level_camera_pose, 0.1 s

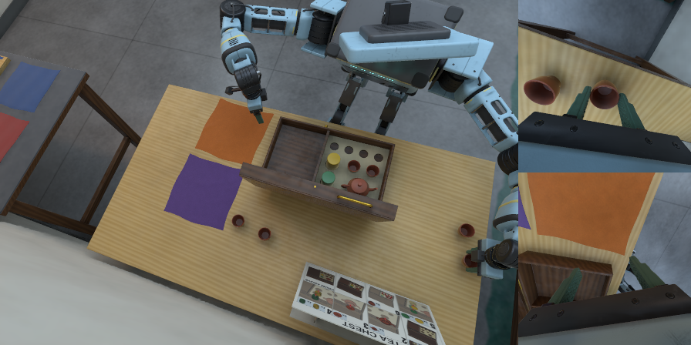R -123 1086 673, 9 100 1, -10 0 100, 87. L 572 1186 106, -10 100 2, -23 0 -97, 48. Base. Camera 1222, -11 93 35, 99 11 0
R469772418509600501490500600087 L643797276490600502477500403048 B500500500

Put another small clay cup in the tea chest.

L643797276490600502477500403044
